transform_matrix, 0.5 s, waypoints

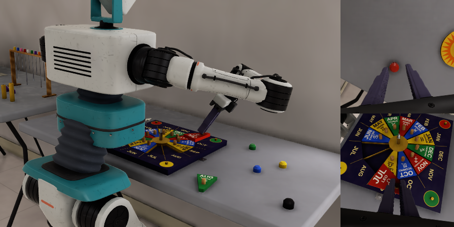R 397 -164 99, -13 50 -86, 98 18 -5, 12. L 535 513 58, 0 -1 -100, -76 -65 1, 42. Base. Camera -773 -906 573, 76 58 -29, 62 -79 4
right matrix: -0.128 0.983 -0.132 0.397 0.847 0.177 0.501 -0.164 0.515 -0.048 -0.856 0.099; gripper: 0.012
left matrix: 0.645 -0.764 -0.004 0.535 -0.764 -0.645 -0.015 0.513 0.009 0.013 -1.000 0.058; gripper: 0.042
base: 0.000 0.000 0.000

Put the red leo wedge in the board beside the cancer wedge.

right matrix: -0.534 0.753 -0.385 0.317 0.663 0.655 0.362 -0.069 0.525 -0.062 -0.849 0.094; gripper: 0.000
left matrix: 0.645 -0.764 0.000 0.537 -0.764 -0.645 0.001 0.523 -0.001 -0.001 -1.000 0.052
